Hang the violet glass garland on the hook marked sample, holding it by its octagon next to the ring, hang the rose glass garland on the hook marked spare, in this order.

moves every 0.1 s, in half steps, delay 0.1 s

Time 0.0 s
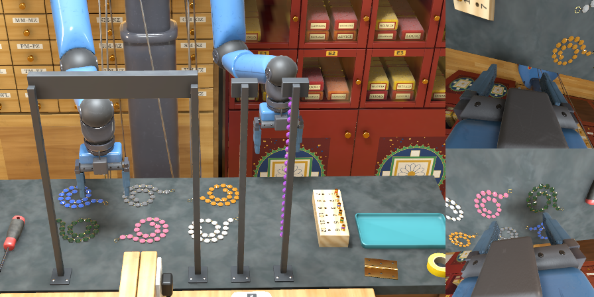C535 R428775603500600500400500492094e405729678 L534775650500600500400500491094e504740720

hold
B500504500
B501515500
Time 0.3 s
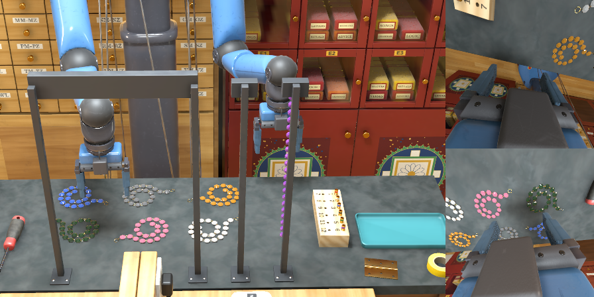C535 R428775603500600500400500492094e405729678 L534775650500600500400500491094e504740720

B501529500
B501538499
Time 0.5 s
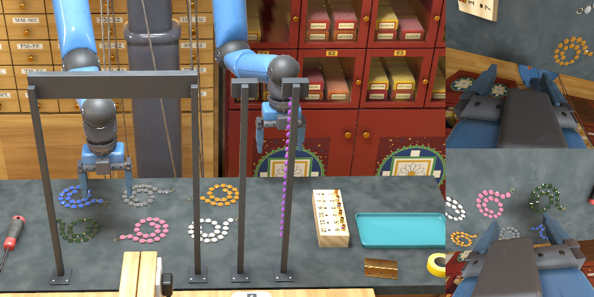C535 R431775603501600500400501492094e408729678 L537774650501600500400501492094e507740720

B501542499
B502540500
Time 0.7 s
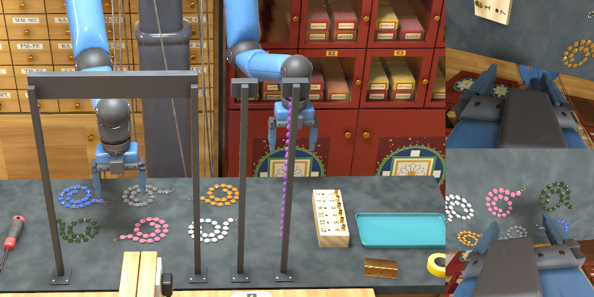C535 R441775604500600500400500492094e416729679 L547774651500600500400500492094e515740721

B501531500
B501518500
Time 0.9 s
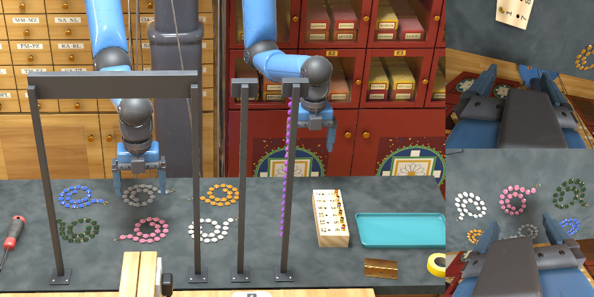C535 R452774604499600500400499492094e425729679 L558775651499600500400499492094e524740721

hold
hold
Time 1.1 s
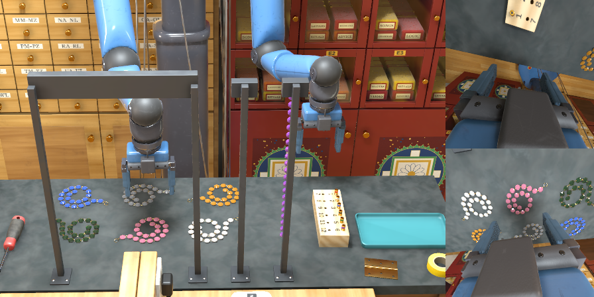C535 R455774604499600500400499492094e430729680 L561775651499600500400499492094e529740721

hold
hold
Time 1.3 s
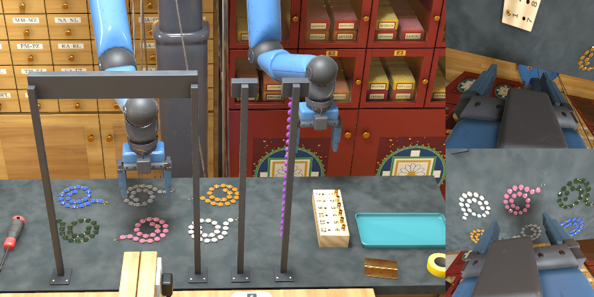C535 R452775604500600500400500492094e430729680 L558774651500600500400500492094e529740721

R508498501
hold
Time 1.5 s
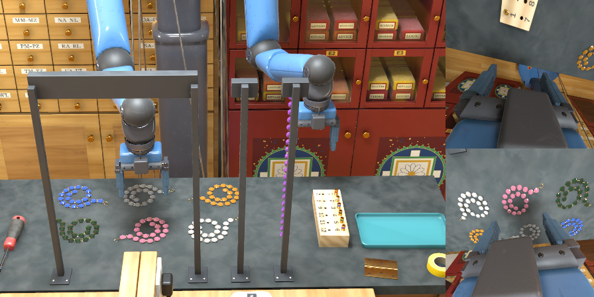C535 R452775604500600500400500492094e430729680 L558774651500600500400500492094e529740721

hold
hold
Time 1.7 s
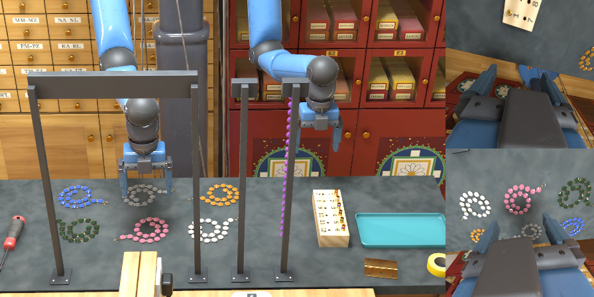C535 R454775604500600500400500492094e430729680 L560775651500600500400500492094e529740721

hold
hold
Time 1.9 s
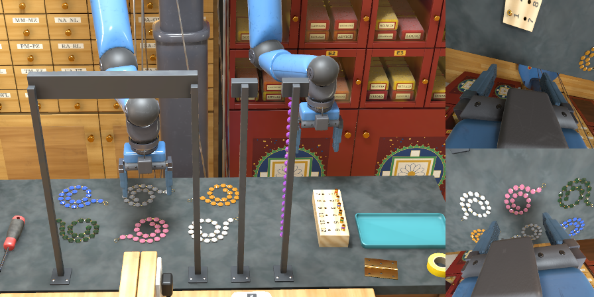C535 R453775604500600500400500492094e430729680 L559775651500600500400500492094e529740721

L496484488491500501460
L492468473480500501460
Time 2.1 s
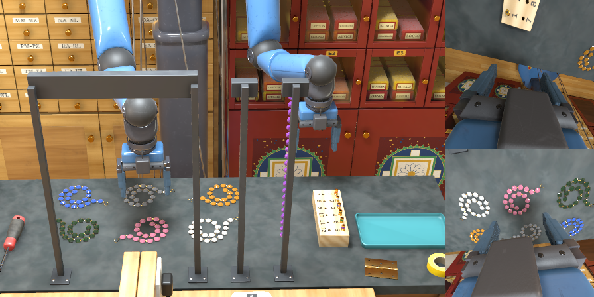C535 R452775604500600500400500492094e430729680 L558774651500600499400500492094e529740721

L486454462472502499460
L479442450468502500500
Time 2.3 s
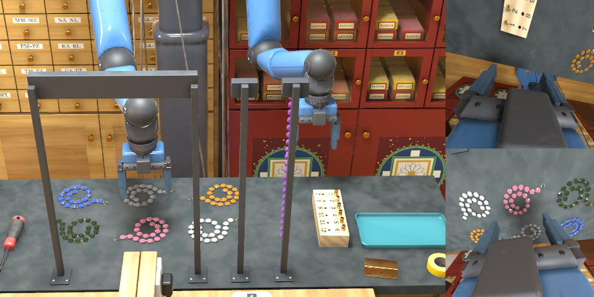C535 R453775604500600500400500492094e430729680 L558770647500599490400499492094e529740721

L476436447464500498460
L476434447464502498467
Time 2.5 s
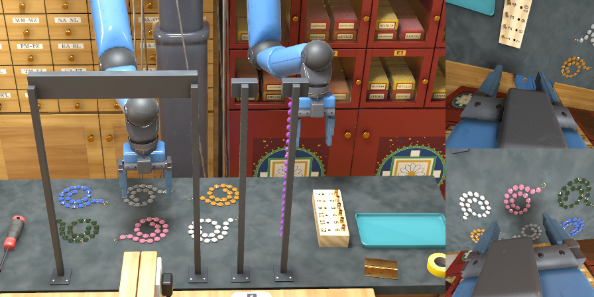C535 R453775604500600500400500492094e430729680 L555763641500597477400499493066e528740722

L476434447463502500500
L479434446463502500500
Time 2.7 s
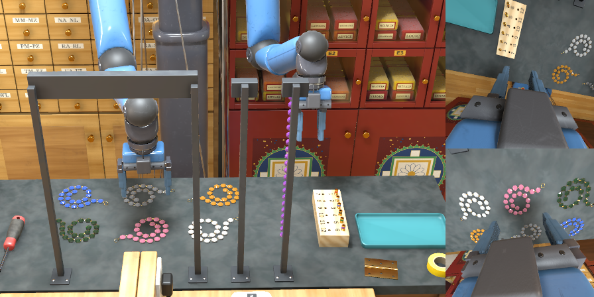C535 R453775604500600500400500492094e430729680 L552756635501593464400499494040e528740722

L480434449463502500500
L480434449461500499500
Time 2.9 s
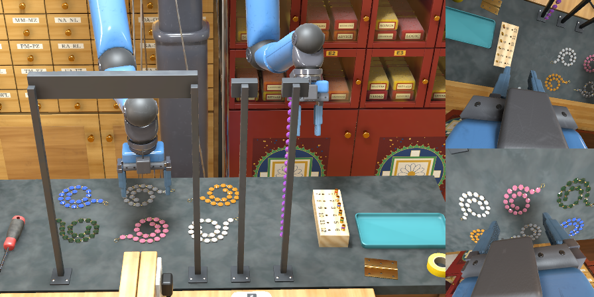C535 R453775604500600500400500492094e430729680 L550748629501587451400498494040e528740722

L478434448462500497500
L476432449464502498500
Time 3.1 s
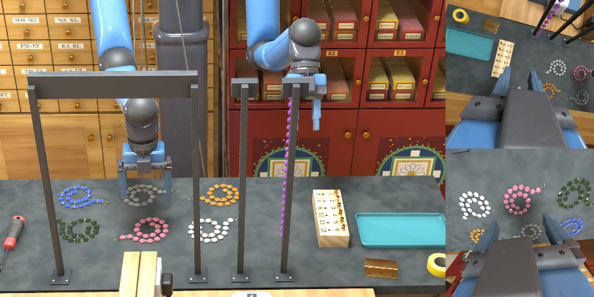C535 R453775604500600500400500492094e430729680 L548741623502579439400498494040e527740722

L478430450463502500500
L479430450464500498500
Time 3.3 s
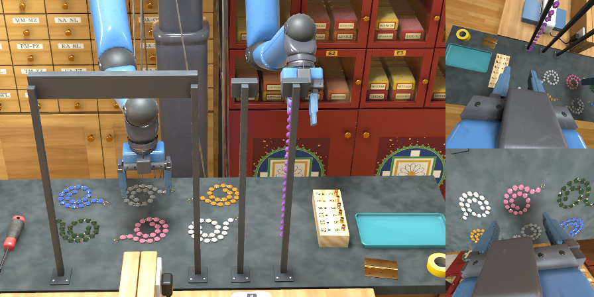C535 R453775604500600500400500492094e430729680 L545733618502570429400498496040e527740721

L479430450462500497500
L479430450461502499500
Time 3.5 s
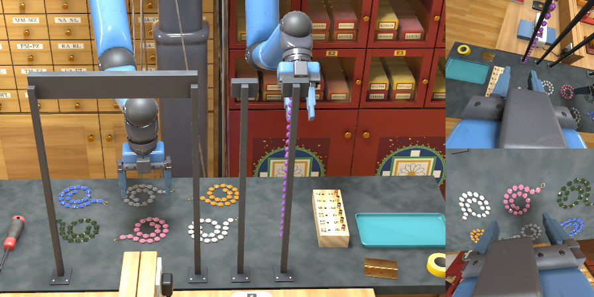C535 R453775604500600500400500492094e430729680 L543725612503559420400498496040e527740720

L479430452462502497500
L477428451464500498500
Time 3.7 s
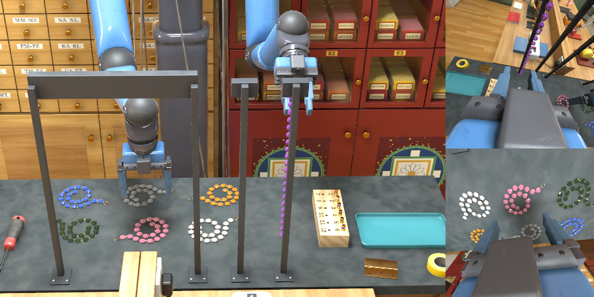C535 R453775604500600500400500492094e430729680 L541718606502547412400498497040e527740719

L478428454464500498500
L478430454462500497500
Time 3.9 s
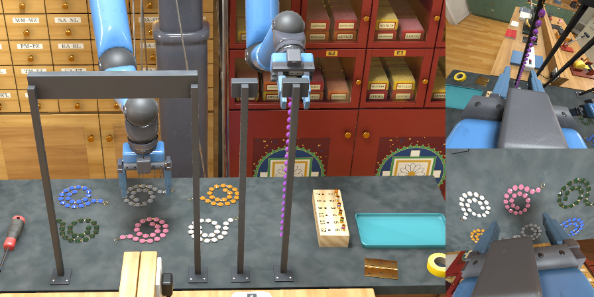C535 R453775604500600500400500492094e430729680 L538709601503535406400499497040e527740717

L478428454462500497500
L479430457464502498500
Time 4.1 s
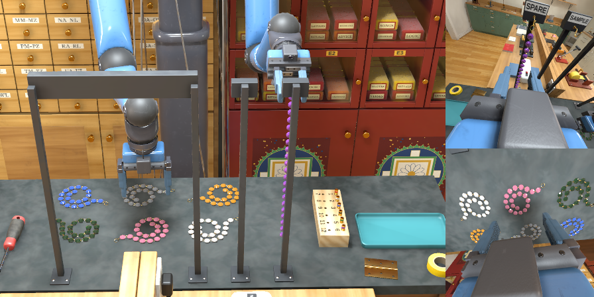C535 R453775604500600500400500492094e430729680 L536702595503521402400500497040e526740716

L482444465470502499500
L487458475477500499500
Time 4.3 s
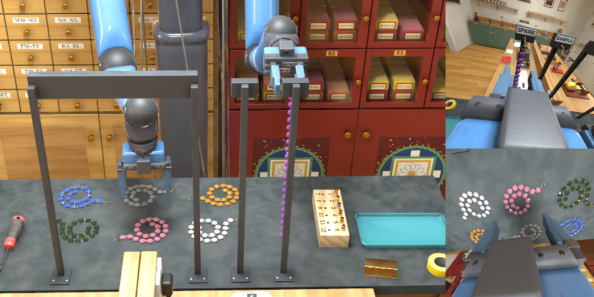C535 R453775604500600500400500492094e430729680 L534694591502508400400500498040e526739713

L492476488
L499492497496500500500
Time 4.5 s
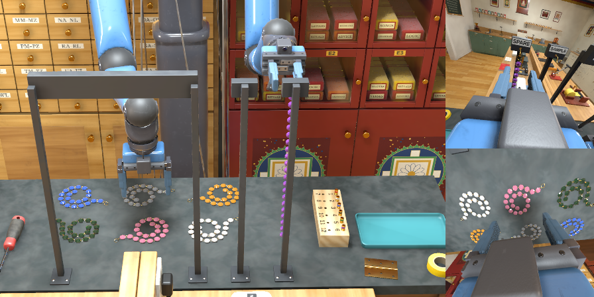C535 R453775604500600500400500492094e430729680 L532691588503501400400500497040e526738711

hold
hold
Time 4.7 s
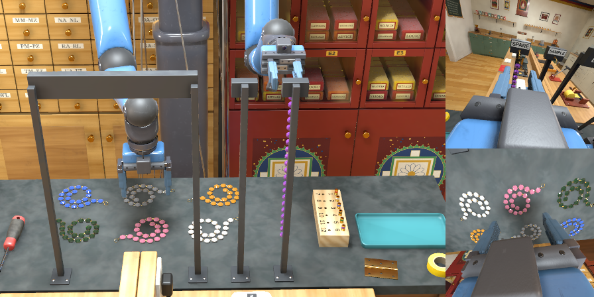C535 R453775604500600500400500492094e430729680 L532690588503500400400500497040e526738710

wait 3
L502498501
hold
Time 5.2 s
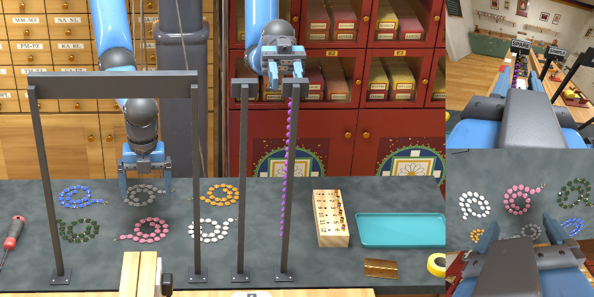C535 R453775604500600500400500492094e430729680 L532690588503500400400500497040e526738711

hold
hold
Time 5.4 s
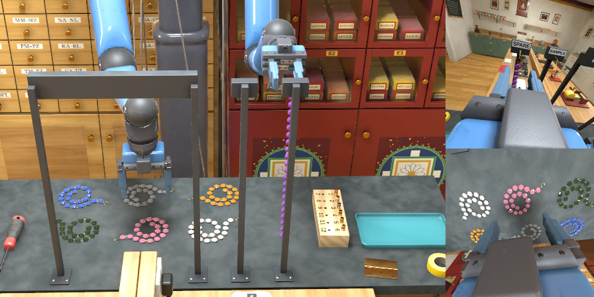C535 R453775604500600500400500492094e430729680 L533690588503500400400500497040e526738710

L503500477500500500496
L506498455
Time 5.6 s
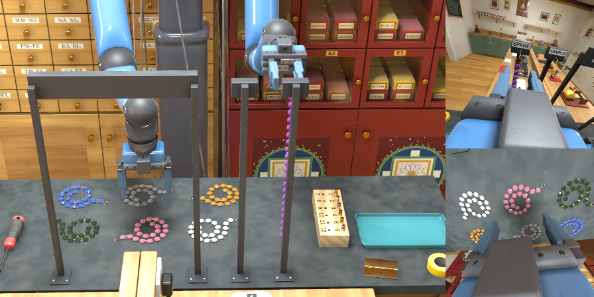C535 R453775604500600500400500492094e430729680 L533690588503500400400500497040e526738710

L505498450
L501500455500500500497
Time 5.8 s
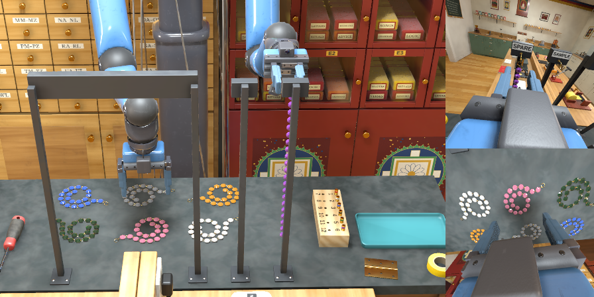C535 R453774604500600500400500492094e430729680 L534690582503500400400500497036e526737706

L500500470
L500500485500500500496
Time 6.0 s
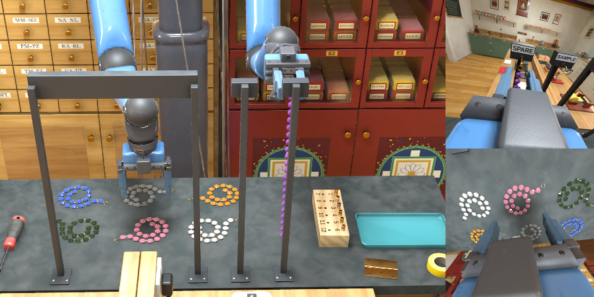C535 R453775604500600500400500492094e430729680 L534690577503500400400500497034e527736702

L500500494
L500498500
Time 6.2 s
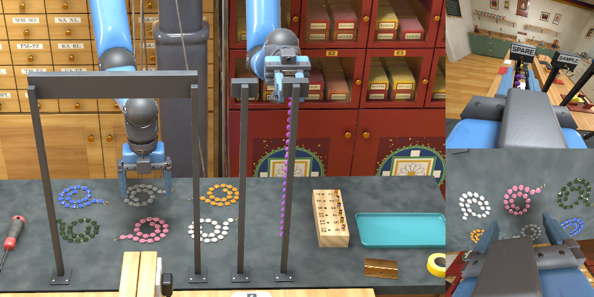C535 R453775604500600500400500492094e430729680 L534690576503500400400500497030e527735701

hold
L500500500500500500497
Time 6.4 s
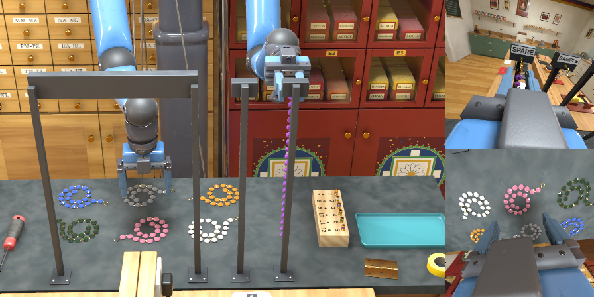C535 R453775604500600500400500492094e430729680 L534690576503500400400500497030e527735700

hold
L500498500500500500497
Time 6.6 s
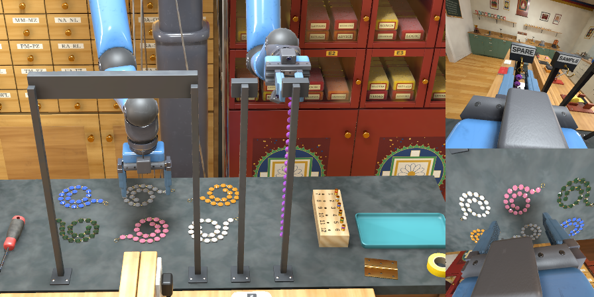C535 R453775604500600500400500492094e430729680 L534690576503500400400500497027e527735700

L499498502
L499498502500500500497
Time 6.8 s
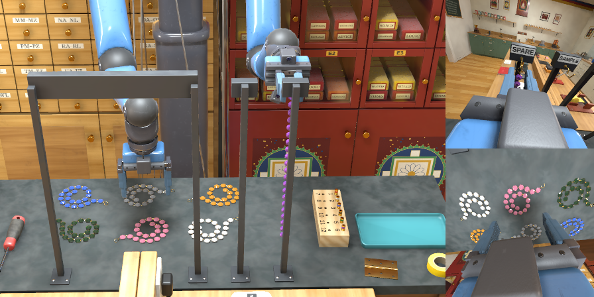C535 R453775604500600500400500492094e430729680 L534690576503500400400500497024e527735700

hold
L500500500500500500497
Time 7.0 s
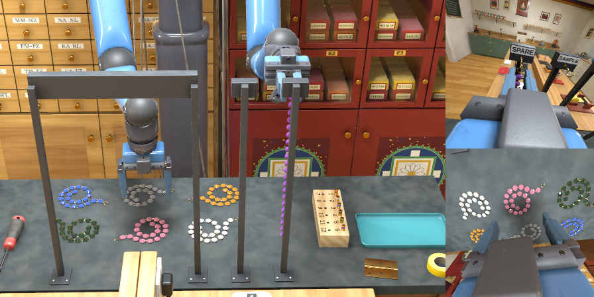C535 R453775604500600500400500492094e430729680 L534690576503500400400500497021e527735700

hold
L500500500500500500497
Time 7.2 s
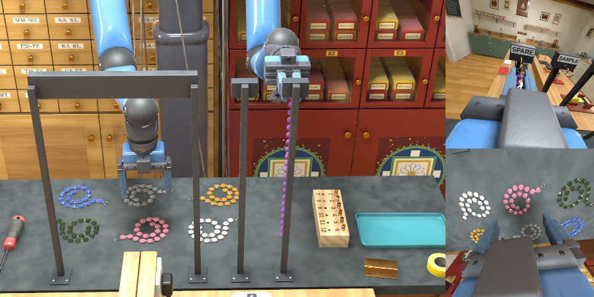C535 R453775604500600500400500492094e430729680 L534690576503500400400500497018e527735700

hold
L499498502500500500497
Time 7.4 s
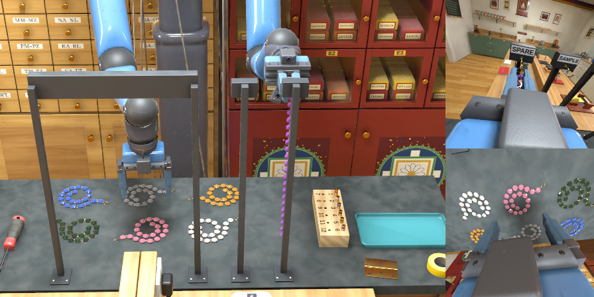C535 R453775604500600500400500492094e430729680 L534690576503500400400500497015e527735700

hold
L500498500500500500497
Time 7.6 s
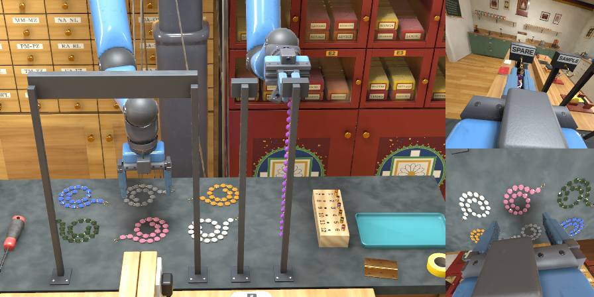C535 R453775604500600500400500492094e430729680 L534690576503500400400500497014e527735700

hold
L502500501500500500497
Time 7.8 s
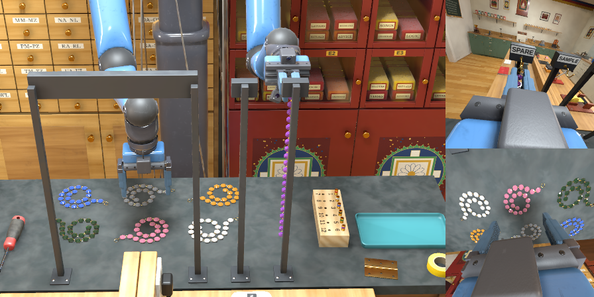C535 R453775604500600500400500492094e430729680 L534690576502500400400500498014e527735700

hold
hold
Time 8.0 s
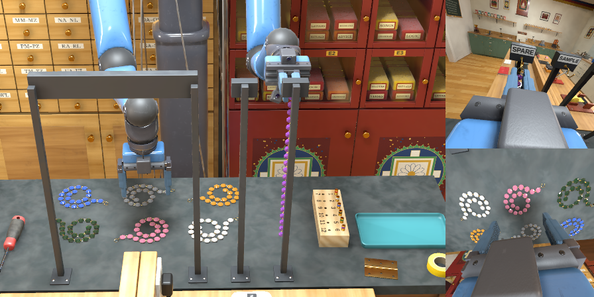C535 R453775604500600500400500492094e430729680 L534690576503500400400500497014e527735700

L498496506
L498492510
